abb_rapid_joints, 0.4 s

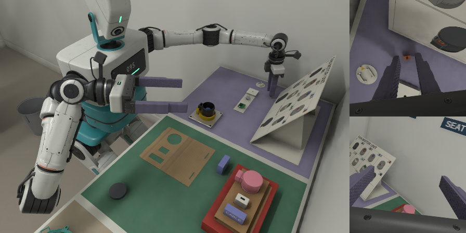R joints 49 55 0 144 -114 72 24, 444 -173 1166, 85 52 -7, 52 -83 19, 128. L joints 92 39 -84 38 -98 88 24, 634 463 834, 13 6 -99, 43 -90 0, 29. Torso joints 231. Base. Camera 660 -604 1531, -35 65 -68, 88 48 1
T_ROB_R: MoveAbsJ [48.8,54.5,0.3,143.9,-114.4,71.7,23.8], vmax, fine, tool0;
T_ROB_R: g_MoveTo 128.0;
T_ROB_L: MoveAbsJ [91.7,39.0,-84.4,37.9,-98.0,87.8,24.1], vmax, fine, tool0;
T_ROB_L: g_MoveTo 29.0;
Set_torso [230.6];
Set_base [0.0,0.0,0.0];

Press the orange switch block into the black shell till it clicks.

T_ROB_L: MoveAbsJ [91.0,39.2,-84.4,38.2,-98.0,87.1,24.0], vmax, fine, tool0;
Set_base [-0.1,0.1,0.0];
